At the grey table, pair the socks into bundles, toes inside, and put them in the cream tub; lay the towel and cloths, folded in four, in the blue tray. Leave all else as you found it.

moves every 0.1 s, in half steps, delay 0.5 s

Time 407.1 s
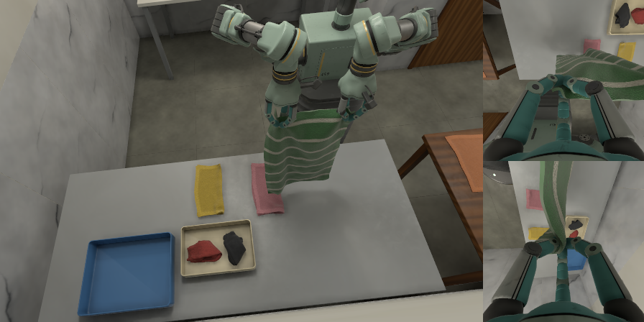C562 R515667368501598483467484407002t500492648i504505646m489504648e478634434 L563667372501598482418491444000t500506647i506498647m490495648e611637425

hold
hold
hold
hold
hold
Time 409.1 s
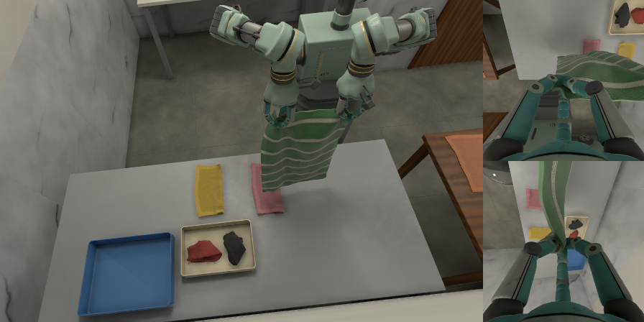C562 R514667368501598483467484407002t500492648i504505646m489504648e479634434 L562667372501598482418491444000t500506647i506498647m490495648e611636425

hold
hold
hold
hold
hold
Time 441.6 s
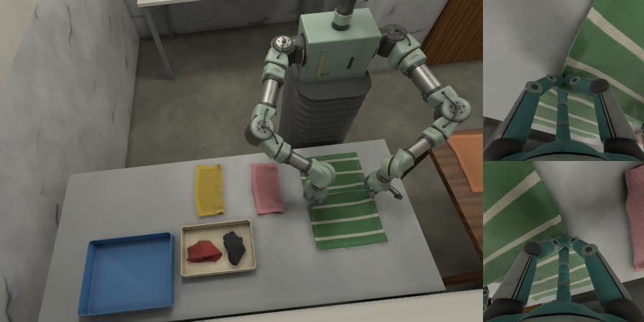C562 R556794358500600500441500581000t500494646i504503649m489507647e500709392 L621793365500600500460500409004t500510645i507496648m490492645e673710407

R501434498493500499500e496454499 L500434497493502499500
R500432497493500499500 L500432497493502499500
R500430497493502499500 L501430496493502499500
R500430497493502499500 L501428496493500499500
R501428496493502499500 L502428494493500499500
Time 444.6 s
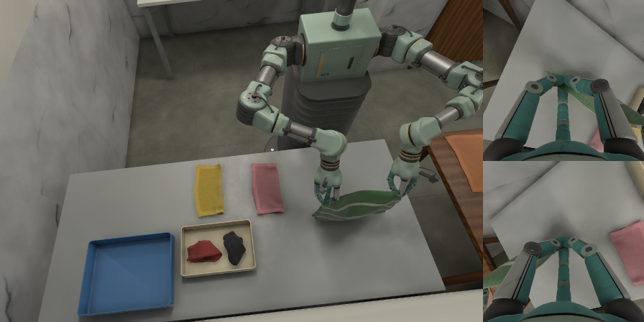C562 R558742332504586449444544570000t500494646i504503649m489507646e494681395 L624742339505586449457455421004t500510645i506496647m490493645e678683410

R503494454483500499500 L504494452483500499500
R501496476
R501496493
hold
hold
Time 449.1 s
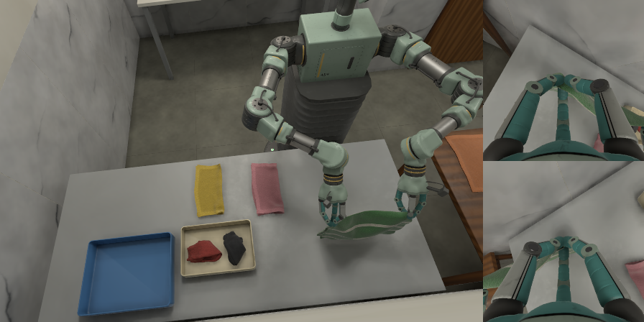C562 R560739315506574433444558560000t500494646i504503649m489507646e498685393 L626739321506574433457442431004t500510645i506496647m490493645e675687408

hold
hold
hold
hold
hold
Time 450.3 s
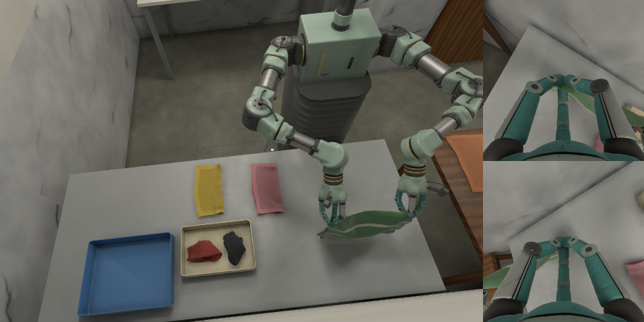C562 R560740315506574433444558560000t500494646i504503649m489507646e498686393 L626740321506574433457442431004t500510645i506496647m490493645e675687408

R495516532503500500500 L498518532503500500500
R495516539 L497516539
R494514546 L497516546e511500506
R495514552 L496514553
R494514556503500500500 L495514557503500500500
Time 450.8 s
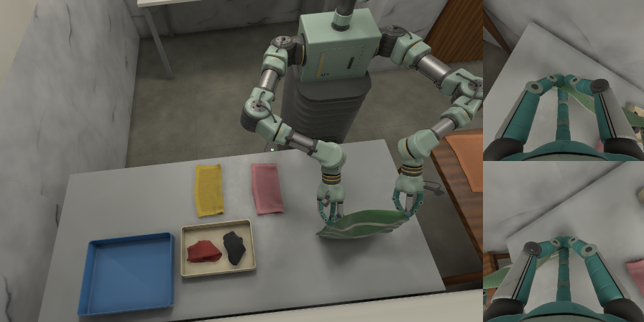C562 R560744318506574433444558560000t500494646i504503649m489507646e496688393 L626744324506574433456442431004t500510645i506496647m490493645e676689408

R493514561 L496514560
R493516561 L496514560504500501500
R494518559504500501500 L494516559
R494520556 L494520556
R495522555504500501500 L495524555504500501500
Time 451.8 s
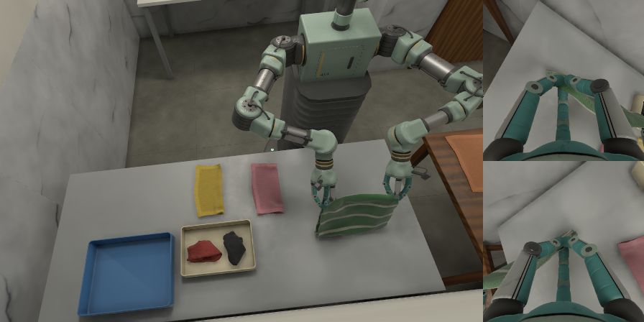C562 R558751337506576436444556561000t500494646i504503649m489507646e489689396 L624751343506576436457444429004t500510645i506496647m490493645e682690412

R496548548509500502500 L496548548509500502500
R496546548509500502500 L496548548509502502500
R497550546507500501500 L497550546507500501500
R496552548507500501500 L496550548508500499500
R495552545507500501500 L495552545508500499500
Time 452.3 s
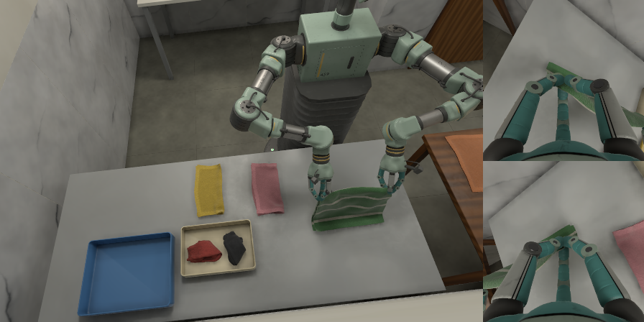C562 R557758346505579439444553564000t500494646i504503649m489507646e487692396 L623758353506579439457447427004t500510645i506496647m490493645e683693412

R495550545508500499500 L495550545507500501500
R496550543508500499500 L495550545509500502500e500528500
R496548543509500502500 L495548542509500502500
R496546543509500502500 L495546542
R496542540507500501500 L495544542507500501500
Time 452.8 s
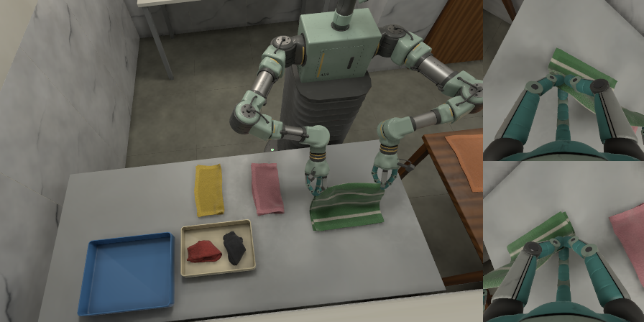C562 R556769355505583444443549567000t500494646i504503649m489507646e487697396 L623769361505583444457451424004t500510645i506496647m490493645e684699412

R496540540507500501500 L495540542507500501500
R496538540507500501500e503520500 L496538540507500501500e492514497
R496536540e511508496 L497536539507500501500e486500492
R496534540506500499500e517492491 L497534539e483488489
R496534538504500501500e524482489 L497534539504500501500e475482483
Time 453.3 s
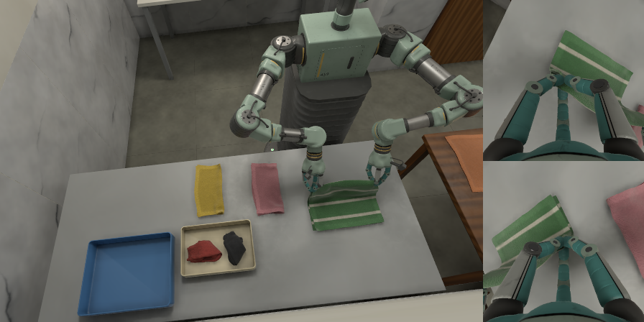C562 R555779363504586449443544569000t500494646i504503649m489507646e487703396 L622779369505586448457455422004t500510645i506496647m490493645e683704412

R496532538506500499500e532474485 L497532539506500499500e475478483
R497532536506500502500e539470483 L497532536507500501500e468474480
R497532536507500501500e548464482 L497532536e462472477
R497532536e563454478 L496530535504500501500e450466473
R497530536506500499500e588434475 L496530535504500501500e438454469
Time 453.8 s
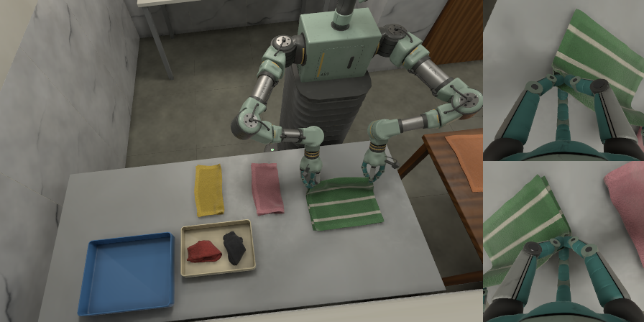C562 R554787371504588452443541571000t500494646i504503649m489507646e489704395 L621787377504588452458458420004t500510645i506496647m490493645e681705410

R496528535506500502500e608428476 L497528533507500501500e418442465
R495526532508500503500e590448482 L500526533507500501500e405438466
R495524529508502503500e557480489 L501524531508500499500e420460475
R495522526509502502500e527504495 L499522530508500499500e453486486
R497516520 L498516522e475502493
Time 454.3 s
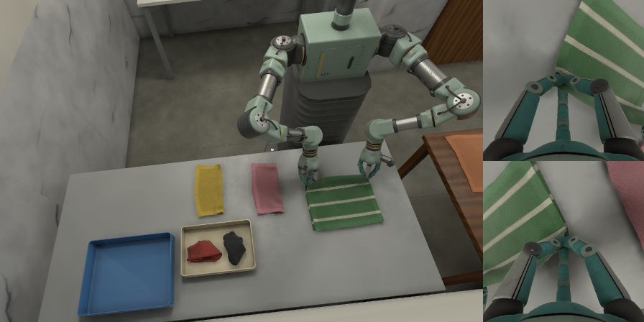C562 R554794378504589455443539572000t500494646i504503649m489507646e500696391 L620794384504589455458461418004t500510645i506496647m490493645e673699406

Le494506498
R499502507
hold
hold
R500498503
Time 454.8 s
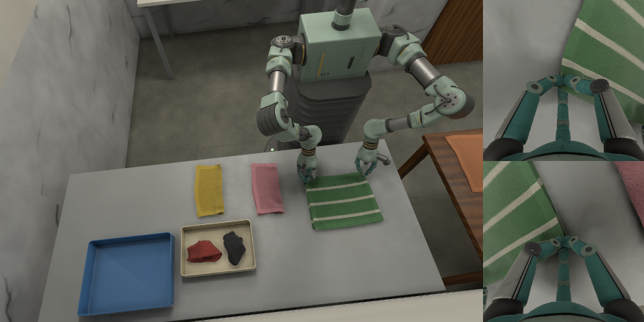C562 R553799383503591460443535574000t500494646i504503649m489507646e511691389 L620799390504591460458465417004t500510645i506496647m490493645e660692401

hold
hold
Rt500517488i474484477m523486483 L499498504t500485491i476514481m520513486
R499498504t500500496i492495491m508494493 L501498506t500499497i493504492m506505495
Rt500481500i515508497m490505499 Lt500516500i514492498m489495500
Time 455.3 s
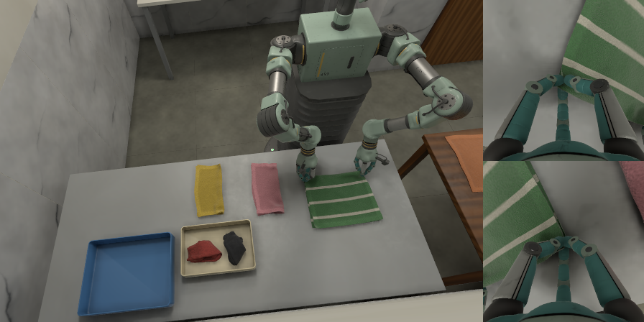C562 R553800384503592461443534575000t500494646i504503649m489507646e511692389 L620800390504592461458466416004t500510645i506496647m490493645e660692401

R498498506501500498500t500475501i523514499m484510501e483510502 L501498506502500501500t500521501i521487499m483491501e516508505
Rt500475501i526516500m482512502e476512504 Lt500521502i523485501m481490503e522510505
R498498503503500500500t500488500i516510501m488507501e472512503 L500498503504500501500t500511501i514491501m488494502
Rt500497500i506504500m496502500e476512504 L500496503t500503501i505497501m495498501e523510506
R500496503504500501500e479512504 Lt500499500e521510506
Re479512504 L500496503503500500500i499501500m501500500e525514507
R500494503504500501500i499499500 L500496503503500500500e522514507
Re479510504 L499494502504500501500e522508507
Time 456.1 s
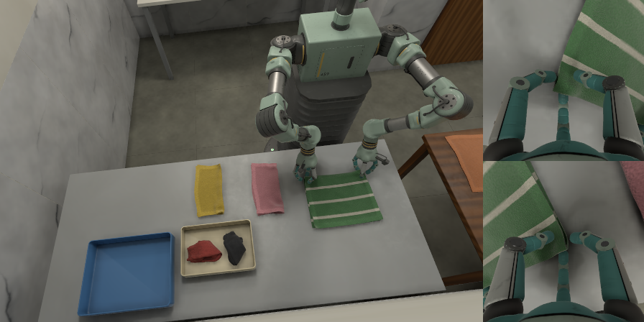C562 R553800385503592461443534575045t500468647i526515646m474515647e509693389 L620800391503592461458466416045t500532646i526485646m474485646e662693402

R499494502503500500500 Le518510506
R499494502503500500500e476514504 L499494502504500501500e521508509
R499494502504500501500t500496500i504502500m496502500e478512505 L502494501t500504500i504498500m496498500e519512508
R500492503507502501500t500494500i505503500m495503500e478512505 L502492501506502499500t500506500i505497500m495497500e521508509
R500488503508506499500t500495500e478506505 L500488500506506499500e521502509
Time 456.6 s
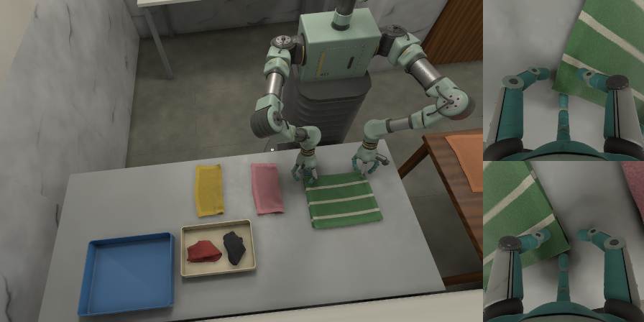C562 R553800385503593464443531576049t500468647i528516646m472516646e505695390 L620800391503593463458468415048t500532646i528484647m472484647e666695403

R500482503511510499500e478500505 L500484500508506499500e517494508
R500478503511510499500e475496506 L500478500508508499500e518492509
R502470504512510497500 L501470498508508499500e518482509
R502464504514510498500 L501464496508508499500e520482511
R503460505514510498500 L501460496508508499500e520476511
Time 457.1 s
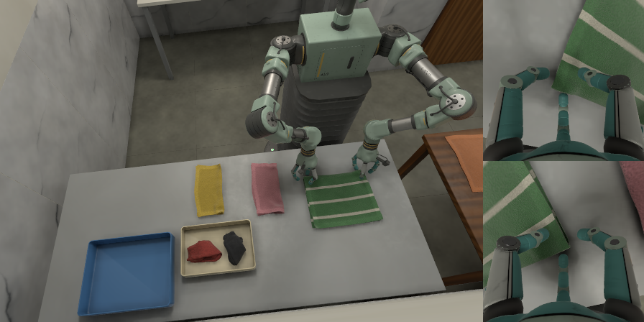C562 R553799385502594467443529577056t500463647i531518646m469518646e501697391 L620799391503594466457471414056t500537646i531482647m469482647e670697404

R503456505514510498500 L501456496508508499500e515472510
R503452505511510499500 L501452493508508499500e511464509
R502448507511510499500 L501448493508508499500
R504446508513510500500 L501448493510508497500
R502448507514510498500 L501448493510508497500
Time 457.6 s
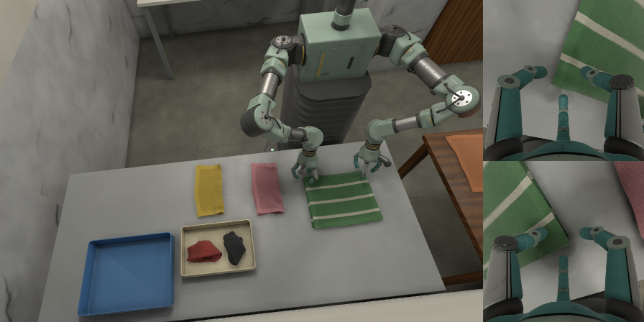C562 R553794385502597475449523583060t500462647i532519646m467519646e497694392 L620795390502596472453476415059t500538646i533481647m468481647e673694406

R502460507 L501460496
L498476499503504500500
R500490503
hold
hold
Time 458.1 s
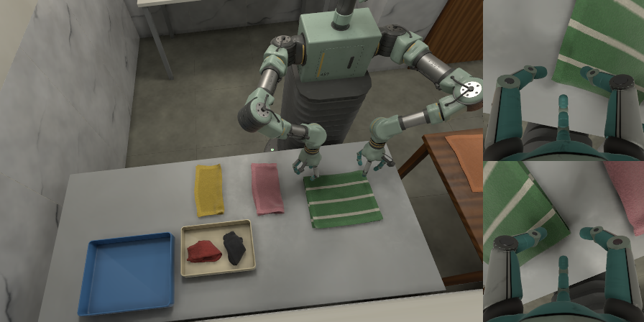C562 R554785387501599483455516588060t500462647i533519646m467519646e495687394 L620786389502597477448481417060t500538646i533481647m468481647e675685408

hold
R505490507503514500500t500496500i504502500m496502500 L501490480498512496500t500504500i504498500m496498500e498500499
R510482513504526498500t500495500i505503500 L499482459496526492500t500505500i505497500m495497500e494498498
R518478516507538498500m496502500 L497478439494536488500m496498500e487492494
R522480517507540498500 L495480432493542487500e476486491
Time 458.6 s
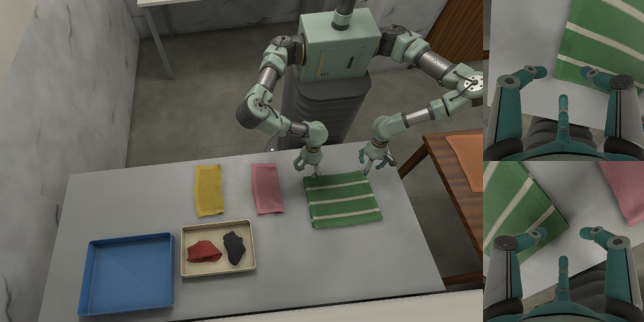C562 R554782387501599486457513589060t500462647i533519646m467519646e494685394 L620782388501598479446483418060t500538646i533481647m468481647e675683408

R525482517508542499500 L489480430493544487500e469484488
R526484515508542499500 L489484430493544487500e472494488
R527486514508544499500 L485486432493542487500e479506488
R530490514508544499500 L482490432492542488500
R530492514508542496500 L481492434492542488500
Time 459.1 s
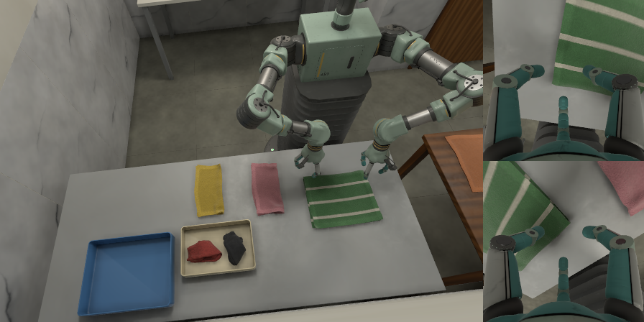C562 R556779389500599489472511596069t500457647i537521646m463521646e496685394 L620780381503597477433485428069t500543646i537479646m463479647e674682408

R531494512508542496500 L481492434493544487500
R533494510508542496500 L480494435493544487500
R535496507507542498500 L477494436493544487500
R538498507506544499500 L474498436494544485500e460514483
R539500505503546500500 L471500436497544485500e462526483
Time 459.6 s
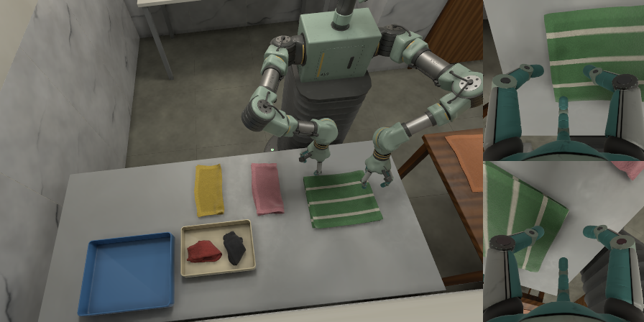C562 R562777391499600495501505600070t500457647i537521646m463521646e500687392 L617778366503596471414488451069t500543646i537478646m463479647e668681406

R542506505501548498500 L468504437500546484500
R545510505500548500500 L464508439500546484500
R548514504500548500500 L462514439500546484500
R550518504500548500500e546530490 L456518440500546484500
R553522504500550500500e550532491 L452522442501546483500
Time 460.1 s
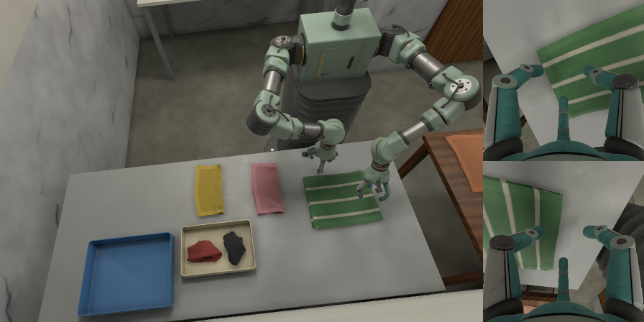C562 R568777392499600500530501595070t500457647i537521646m463521646e504691390 L612777353503594466402496479069t500543646i537478646m463479647e661682403

R554526502500550500500 L448524441501546483500
R557530502498548499500 L445528441501546483500
R556530501498546499500 L447528445501544486500
R540522501498534499500 L460520461500532490500
L478510480499520494500
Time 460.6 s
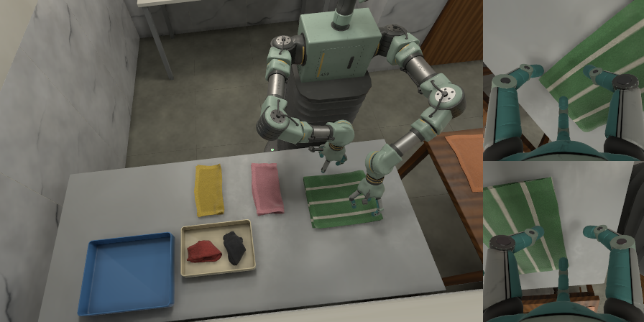C562 R578780393499600500560500580070t500457647i537521646m463521646e513696389 L604780341503594466401507510069t500543646i537478646m463479647e650688399

R510502503
hold
hold
hold
hold
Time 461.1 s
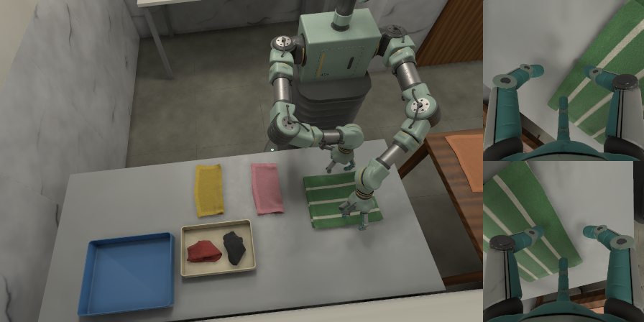C562 R587786392500600500579500561070t500457647i537521646m463521646e521703388 L596785330503594466407515535070t500543646i537478646m463479647e636697397

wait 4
L502494504
hold
R499496502e500504500 Le496508499
Re500508500
Re497510500 Le497516500
Re497510500 Le500516500
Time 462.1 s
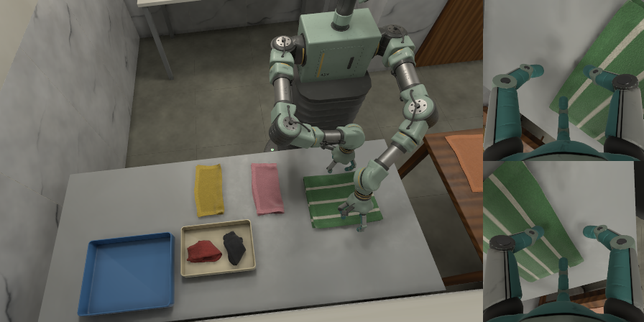C562 R587786393500600500580500561070t500457647i537521646m463521646e522703388 L595786330502594466408516536070t500543646i537478646m463479647e636697397

Re497512500 Le503522500
Re497514500 L500494503e502522501
Re497516500 Le503522502
Re496518502 Le502524504
Re496520502 Le503526502
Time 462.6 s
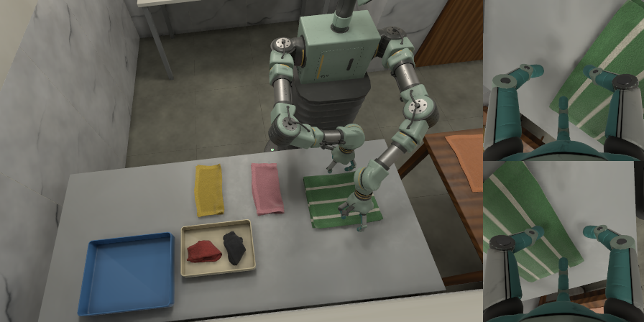C562 R587786392500600500580500561070t500457647i537521646m463521646e521704388 L595786330503594466408516536070t500543646i537478646m463479647e636698397

Re496520502 Le502526504
Re495520503 Le502528504
Re496522505 Le499528504
Re496522505 Le499530504
Re496522505 Le498530506
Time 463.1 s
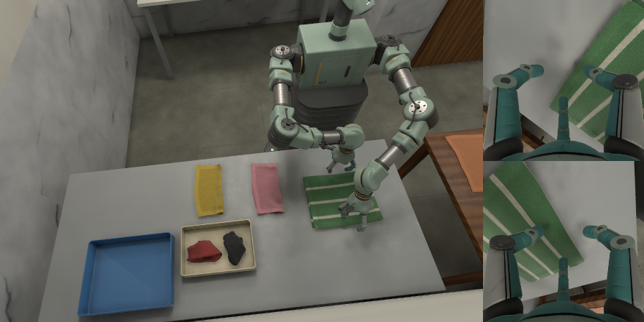C562 R587786392500600500580500561070t500457647i537521646m463521646e520707388 L595785330502594466408515536070t500543646i537478646m463479647e638701398

Re496520505 Le498530506
Re498520506 L500498503e496528505
Re498518506 Le496528505
Re499516504 Le496526505
Re499516504 Le496524502
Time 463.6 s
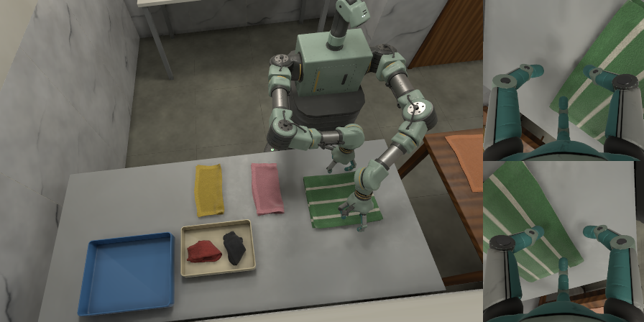C562 R587785392500600499580500561070t500457647i537521646m463521646e519710389 L595785330502594466408516536070t500543646i537478646m463479647e639704399

R500500503
Re500512503 Le496518499
hold
L500500503
hold
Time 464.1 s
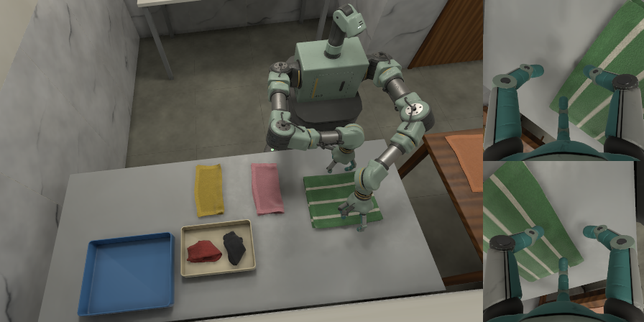C562 R587785393500600500580500561070t500457647i537521646m463521646e519713390 L595785330502594466408516536070t500543646i537478646m463479647e639708401

hold
R500502503 L500500503
R499516502 L499512504503500500500
R498530499 L498526506506500499500
R498540499 L496536505507500498500
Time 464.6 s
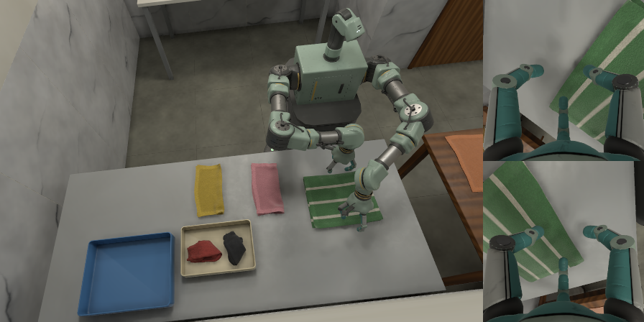C562 R587785393500600500580500561070t500457647i537521646m463521646e518714390 L595785330502594466408516536070t500543646i537478646m463479647e639709401

R498544499 L495540506508498499500
R498544499 L495538506508498499500
R497540500502500501500 L497534508508500499500
R497534500 L498532506507500501500
R499532502 L499528504507500501500
R499528502 L500526503
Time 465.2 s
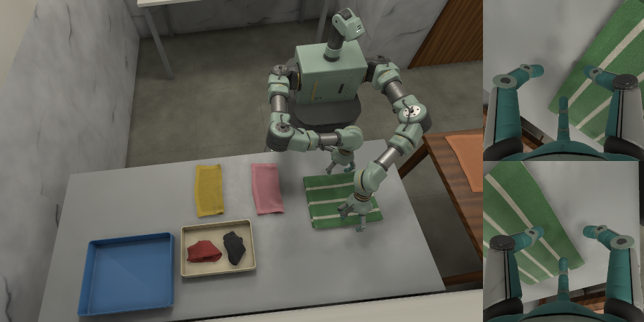C562 R587790392500600500580500561070t500457647i537521646m463521646e519718390 L595789331503595468408515536070t500543646i537478646m463479647e638713400

R500526503 L500522503
R500522503 L500520503
R500520503 L500518503
R502516501 L500516503
R502514501 L500514503
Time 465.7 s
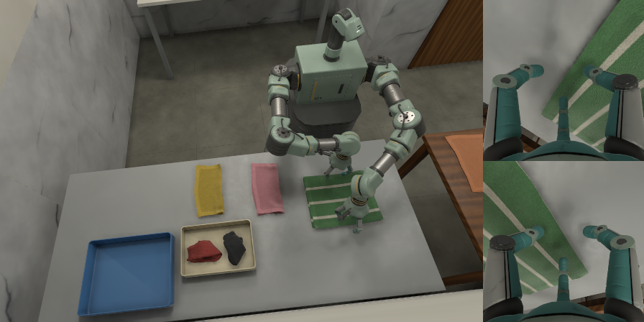C562 R587798392499600500580500561070t500457647i537521646m463521646e519723389 L594796331503596474408513537070t500543646i537478646m463479647e635718399

R500512500 L500512503
R499510502 L500510503
L500508503
Lm499500500
Rm499501501
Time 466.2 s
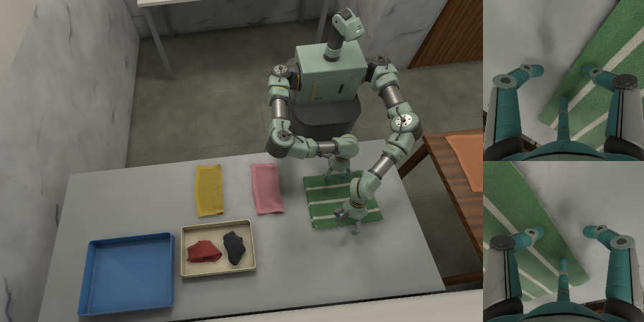C562 R587802392499600501580500560070t500457647i537521646m463521646e519726388 L594801331503597475408513537070t500543646i537478646m463479647e635721398

Lt500501501
hold
hold
R500504500t500505500i496498500m504498500 L502506504t500495500i496502500m504503500
L501508506
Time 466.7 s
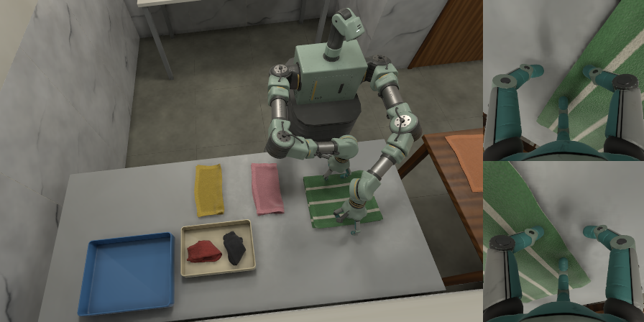C562 R587803392500600500580500560069t500457647i537521646m463521646e519727388 L594801331503597474408513537069t500542646i537478646m463478646e635722398

R501504498t500505500 Lt500495500i496502500
R498504499t500505500i496498500m504497500 L502508507t500495500i496503500m504503500
R498504499t500505500i496498500 L502506507t500495500i496503500
R498504499t500505500i496498500m503497500 L501506508t500495500i496503500m503503500
R500504497t500505500i496498500m503497500 Lt500495500i496502500m503503500
R500504497t500505500i496498500m503497500 L501506508t500496500i496502500m503503500
R500504497t500505500i496498500m503497501 Lt500496500i496502500m503503500
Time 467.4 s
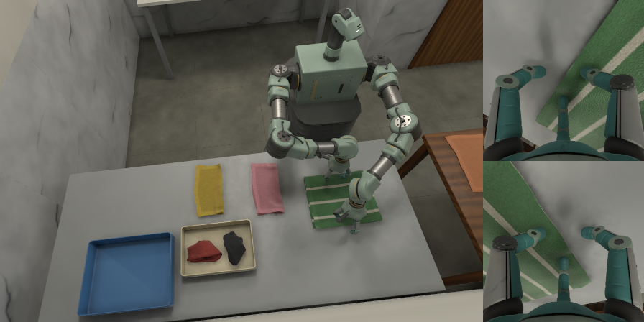C562 R587803391500600500580500561062t500462647i533519646m466520646e519727388 L594802332503597474408512537060t500537646i533481647m467480646e635721398

Rt500505500i496498500m503498501 L502506507t500496500i496502500m503503500
R500506497t500505500i496498500m503498501 L502506507t500496500i496502500
Rt500505500i497498500m503497500 L502506507t500496500i496502500m503503500
R500506497t500505500i497497500m503497500 L502506507t500497501i496502500m502503501
Rt500505500i497498500m503496500 L499506507t500497501i496502500m502503501
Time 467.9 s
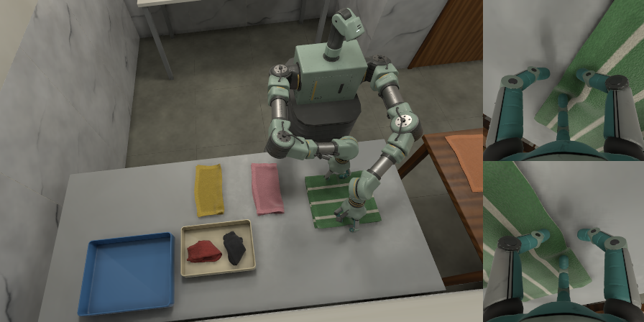C562 R587803390500600500580500561050t500468647i528516646m470518646e520727388 L594802333503597474408513537048t500531646i527484646m472482646e636721398

R498506499t500505500i496498500m503497500 L499506507t500497501i496502500m502503501
R498506499t500505500i496498500 Lt500496500i496502500m503504500
R498506499t500505500i496498500m503497500 L502508507t500496500i496503500m503504500
R500506497t500505500i496498500 L502506507t500496500i496503500m503504500
R500506497t500505500i496498500m502497501 L502506507t500496500i496503500m503503500
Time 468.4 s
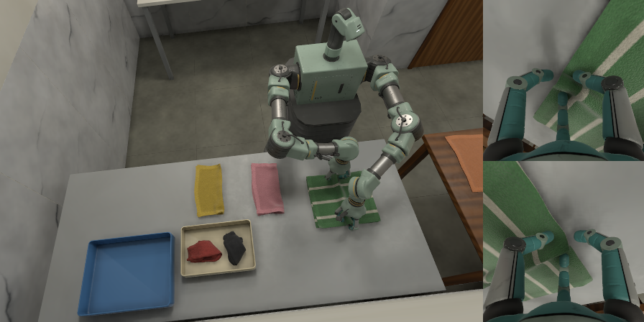C562 R587803390500600500580500561039t500475647i523513646m474516646e520727388 L594802333503597474408513537036t500525646i522487647m476484646e636721398

R500506497t500504500i496498500m502497501 L502506507t500496501i496502500m503503501
Rt500504500i496498500m502497501 L502506507t500496501i495502500m503504501
R500506497t500504500i496497500m503497500 L502506507t500496500i495503500m503504500
Rt500504500i496497500 L502508507t500499500i494503500m504505500
R500506497t500504500i496497500m503497500 L502508507i493504499m505506500
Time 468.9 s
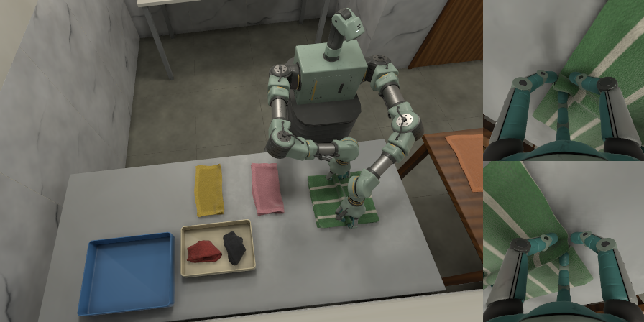C562 R587803389500600500580500561027t500482646i517510646m478514646e520727388 L594802334503597474408513537024t500518646i517491647m481487646e636720398

R500506497t500504500i495497500 L501508508i492505498m500504499
Rt500504500i495497500m502497501 Li491505498
R498506499t500499500i494497499m502497500 Li492505498
Ri493496499m500498501 Li492505498
Ri492496498m498499500 Lt500496498i492505495m504506498
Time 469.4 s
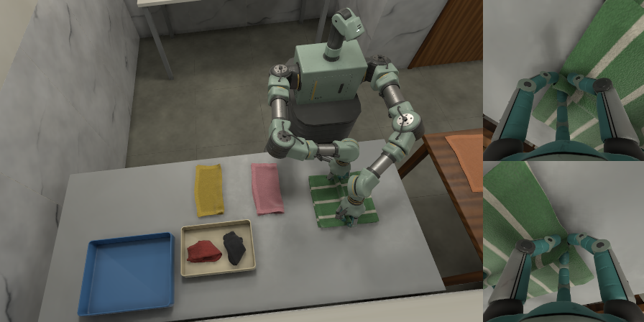C562 R587803388500600500580500561017t500487646i513507647m481512646e520727388 L594802335503597474408513537020t500516647i514492649m483487648e637720398

Ri492496498 Lt500488494i483510488m514512492
Ri495498498m500498500 L502508504t500481490i477514481m523516486
Rt500508497i486492492m510493496 Lt500480489i475514479m524516484
Rt500515492i477487483m520487490
Rt500520488i471483476m525484484 Lm522514485
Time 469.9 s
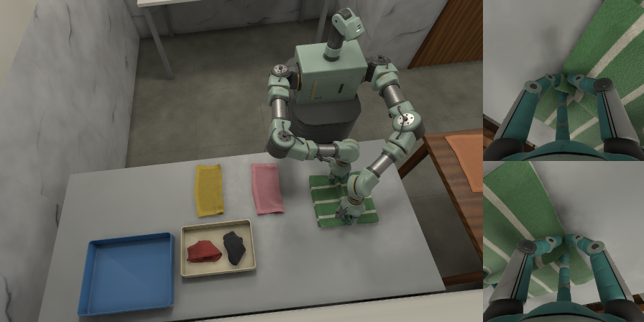C562 R587803388500600500580500561013t500488646i509505649m483512646e520727388 L594802335503596474408513537012t500515646i506496647m484488646e637720398

Rt500520488m524486484
Rt500519489m523486485
Li476514480
hold
R499502502 L503502502
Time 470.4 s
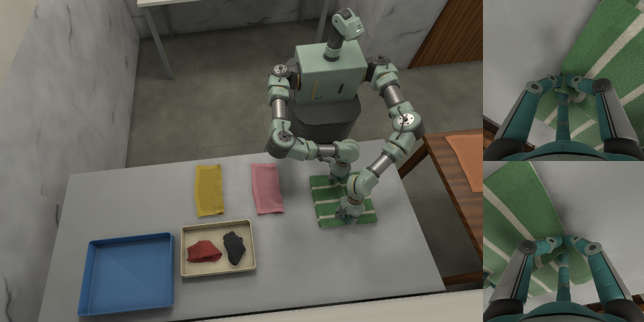C562 R587804387500600500580500561008t500490645i507504648m485509645e520727388 L593803336503597474408513537005t500512645i504498646m488491645e637720398

R499492502 L503494502
R499480502 L502482504
R500470503 L500472503
R500462503 L500464503
R502460504 L500460503
R500458503 L500458503
R500460503 L499458504
R500460503 L499460504
R500460503 L499460502
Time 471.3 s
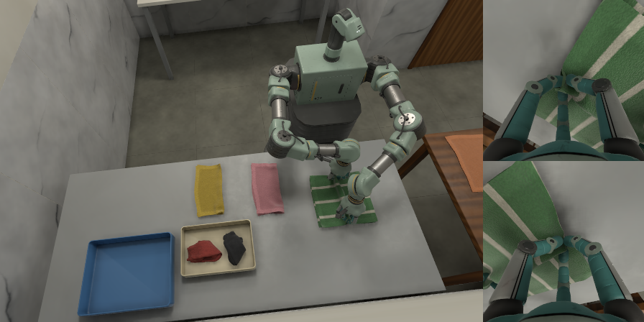C562 R587800387499600501580500561007t500490645i507504648m486509645e520725388 L594800335503597475408513537005t500512645i504498645m488491645e637718399

R500460503 L499460502
R500460503 L500460503
R502460501 L500460503
R502460501 L500460503
R500462503 L499462504
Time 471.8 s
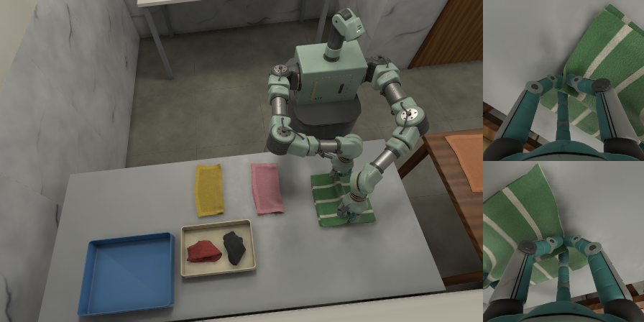C562 R587793387499600500580500561007t500490645i507504648m486509645e519720389 L594792336503597474408513537005t500512645i504498645m488491645e638713400

R500472503 L500470503
hold
L500492503
hold
hold
